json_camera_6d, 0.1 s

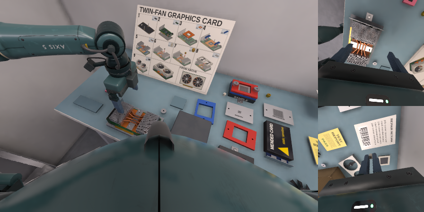R 696 -7 429, 0 58 81, 39 -75 54, 10. L -111 -30 467, 0 58 81, 33 -77 55, 103. Base. Head 0 54. Camera 473, 0 -58 -81
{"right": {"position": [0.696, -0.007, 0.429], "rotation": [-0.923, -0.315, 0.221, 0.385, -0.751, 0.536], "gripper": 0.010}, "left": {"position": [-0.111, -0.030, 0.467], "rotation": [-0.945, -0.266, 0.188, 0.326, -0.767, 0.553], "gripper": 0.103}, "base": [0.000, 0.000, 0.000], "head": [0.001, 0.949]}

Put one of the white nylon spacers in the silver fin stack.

{"right": {"position": [0.657, -0.025, 0.408], "rotation": [-0.949, -0.257, 0.184, 0.316, -0.767, 0.558], "gripper": 0.008}, "left": {"position": [-0.134, -0.079, 0.499], "rotation": [-0.980, -0.163, 0.114, 0.199, -0.795, 0.573], "gripper": 0.066}, "base": [0.000, 0.000, 0.000], "head": [0.000, 0.949]}
